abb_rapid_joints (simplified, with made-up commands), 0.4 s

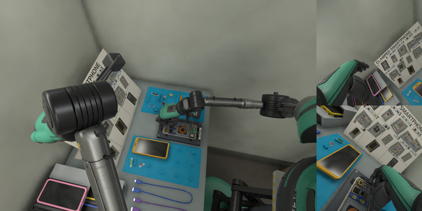R joints 9 40 -15 112 30 -68 18, 478 -241 879, 0 0 -100, 99 17 0, 2, tips 18 34 107, 19 60 108, 6 44 72, -10 40 64, -22 40 57. L joints 90 9 -46 70 39 -103 39, 603 40 1253, 0 0 -100, -100 0 0, 96, tips 15 12 123, 21 -106 124, 4 -106 125, -13 -107 122, -28 -104 102. Torso joints 323. Base. Camera 377 127 1617, 20 -51 -84, -94 -35 -1
T_ROB_R: MoveAbsJ [9.2,39.5,-15.5,112.4,30.5,-67.8,17.6], v10, fine, tool0;
T_ROB_R: g_MoveTo 2.5;
T_ROB_R: Set_thumb [17.7,34.2,106.8];
T_ROB_R: Set_index [18.7,59.6,107.9];
T_ROB_R: Set_middle [6.1,43.7,72.3];
T_ROB_R: Set_ring [-9.9,40.2,64.5];
T_ROB_R: Set_little [-21.9,39.7,57.4];
T_ROB_L: MoveAbsJ [89.8,8.7,-45.6,70.0,39.2,-102.8,38.9], v10, fine, tool0;
T_ROB_L: g_MoveTo 96.0;
T_ROB_L: Set_thumb [15.1,12.0,123.1];
T_ROB_L: Set_index [21.1,-105.7,124.2];
T_ROB_L: Set_middle [4.0,-106.2,125.3];
T_ROB_L: Set_ring [-12.5,-106.9,121.5];
T_ROB_L: Set_little [-28.1,-104.4,102.2];
Set_torso [323.1];
Set_base [0.0,0.0,0.0];

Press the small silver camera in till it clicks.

T_ROB_R: MoveAbsJ [6.5,37.8,-15.6,111.8,25.9,-59.9,18.3], v50, fine, tool0;
T_ROB_R: g_MoveTo 2.4;
T_ROB_R: Set_thumb [17.6,34.3,106.8];
T_ROB_R: Set_index [18.7,59.5,107.8];
T_ROB_R: Set_middle [6.0,43.6,74.4];
T_ROB_R: Set_ring [-9.9,40.4,65.8];
T_ROB_R: Set_little [-21.8,39.7,58.4];
Set_base [-0.1,0.0,0.0];
